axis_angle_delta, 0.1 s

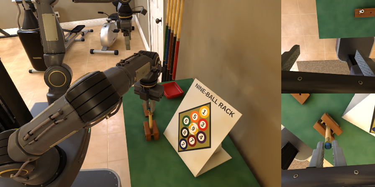R 459 66 167, 0 0 -100, 84 -54 0, 16. L 372 404 315, 0 0 -100, 0 -100 0, 110. Base. Camera 453 -548 732, -3 78 -62, 100 -1 -7

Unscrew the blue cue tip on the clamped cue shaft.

right position: -0.1 0.0 0.4; rotation: -0.24 0.06 -0.97 0.4; gripper: 2.7
left position: -0.1 0.0 0.0; rotation: 0.79 -0.61 0.03 0.1
base: 0.0 0.0 0.0
